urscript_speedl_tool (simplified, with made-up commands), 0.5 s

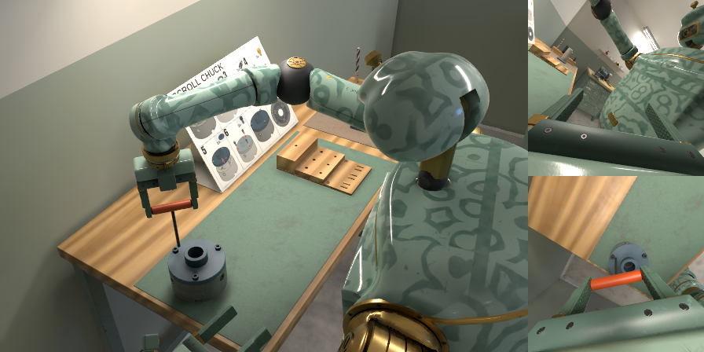R -206 694 788, 0 100 0, 97 0 26, 83. L -49 723 520, 73 -21 65, 51 -47 -72, 110. Base. Camera 897, -1 62 79, 100 2 0

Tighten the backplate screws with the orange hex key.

right: speedl(in_tool([0.006, -0.015, 0.009, 0.00, 0.00, -0.01]), a=5)
right: rq_move(85)
left: speedl(in_tool([0.000, 0.000, 0.000, 0.00, 0.00, 0.00]), a=5)
left: rq_move(0)
set_base([0.000, 0.000, 0.000])
